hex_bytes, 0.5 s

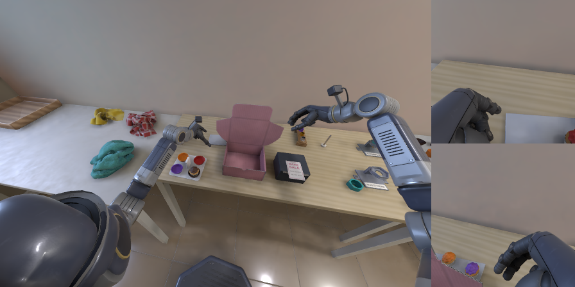R 321 363 477, -56 82 10, 18 0 98, 26, tips 15 26 124, 23 67 125, 6 67 125, -10 40 66, -21 39 59. L -47 514 571, 62 77 17, 24 2 -97, 69, tips 15 12 123, 15 -101 125, 6 -44 74, -10 -40 66, -21 -39 60. Base. Camera 578, 0 70 71, 100 0 0

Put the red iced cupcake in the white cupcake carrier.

803803803800800800BAF8008008008008008008008008008008008008008008008835F790361179A9FF45D800800800800800800800800800800800800800800800800800800
